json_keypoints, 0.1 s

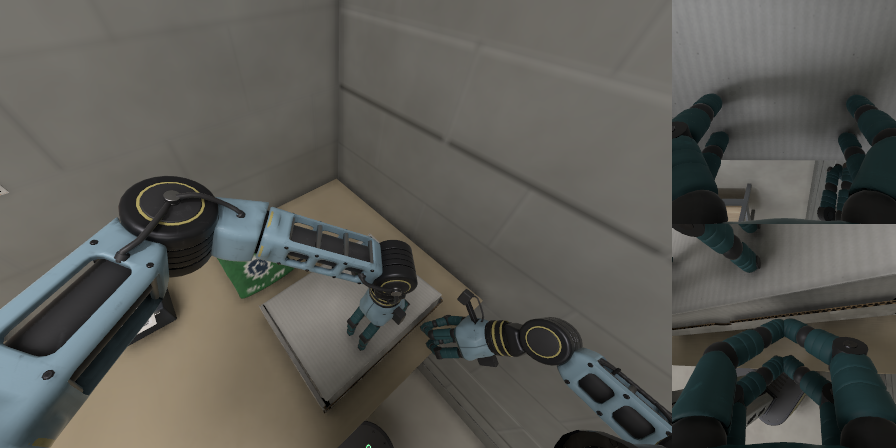R 315 -224 78, 31 58 -76, 53 -77 -37, 0, tips 18 -4 130, 19 5 130, -19 4 131, -19 -5 130. L 344 -106 104, 0 0 -100, 57 -82 0, 100, tips 19 58 131, 19 -58 131, -19 -59 131, -19 59 131. Base. Head -3 49. Camera 130 -6 677, 66 -3 -75, -5 -100 0
{"right": {"points": [278.2, -293.1, 168.7, 309.9, -216.1, 81.7, 320.5, -231.4, 74.3], "thumb": [18.3, -4.3, 130.1], "index": [18.6, 5.0, 130.3], "middle": [-18.6, 4.0, 130.8], "ring": [-18.6, -5.5, 130.2]}, "left": {"points": [343.1, -106.0, 223.6, 378.0, -154.8, 103.6, 309.2, -56.5, 103.6], "thumb": [18.6, 58.3, 131.0], "index": [18.6, -58.0, 130.9], "middle": [-18.6, -58.9, 130.7], "ring": [-18.6, 58.6, 130.6]}, "base": [0.0, 0.0, 0.000], "head": [-0.052, 0.851]}

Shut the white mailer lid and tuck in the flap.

{"right": {"points": [272.1, -298.1, 171.2, 303.8, -221.1, 84.1, 314.3, -236.4, 76.7], "thumb": [18.4, 18.3, 115.5], "index": [18.6, -28.8, 105.3], "middle": [-18.6, -30.0, 104.9], "ring": [-18.6, 27.6, 105.9]}, "left": {"points": [342.2, -106.5, 214.1, 377.4, -155.7, 94.3, 308.5, -57.2, 93.9], "middle": [-18.6, -57.4, 130.9], "ring": [-18.6, 58.1, 130.6]}, "base": [0.0, 0.1, 0.000]}
